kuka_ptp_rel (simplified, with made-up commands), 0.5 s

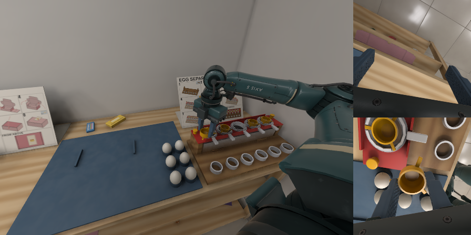R joints 94 76 -86 118 -85 96 123, 378 -338 175, 0 1 -100, -99 -16 0, 40. L joints 47 102 -40 113 101 -94 15, 314 474 208, 0 0 -100, 0 100 0, 110. Torso joints 386. Base. Head -31 35. Camera 105 -45 511, 70 -41 -58, -51 -86 0

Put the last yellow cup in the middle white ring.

R: PTP_REL {A1 -2.99, A2 11.10, A3 2.23, A4 -16.17, A5 -2.80, A6 0.13, A7 -13.05}
R: GRIP(36.1)
